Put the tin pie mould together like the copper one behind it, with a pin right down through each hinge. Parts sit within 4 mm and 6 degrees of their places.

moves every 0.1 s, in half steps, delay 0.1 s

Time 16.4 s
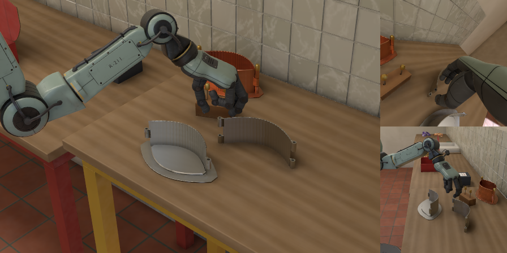C535 R514704567503600507599498484044t519525648i531588650m508588650r487548580e409676528

R515500502502536501500
R513500501502536501500
R515500502501536498500
R515502502501536498500
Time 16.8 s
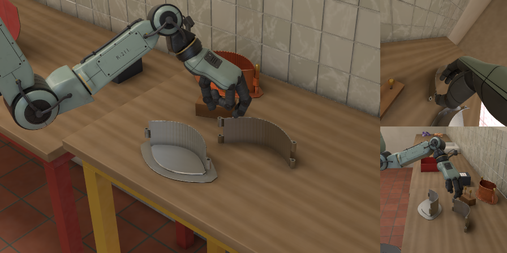C535 R518705567505600508589499455044t519525648i531588650m508588650r487548580e415674533

R513500501503536499500
R512500502503536499500
R514500503501536498500
R515500502501536498500
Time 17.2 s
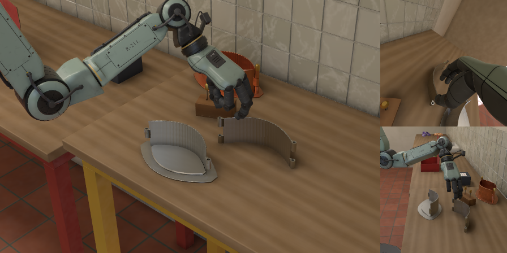C535 R521705567508599508575499434044t519525648i531588650m508588650r487548580e419672537

R515500502501536498500
R515500502501534498500
R513500501501534498500
R512500502504536497500
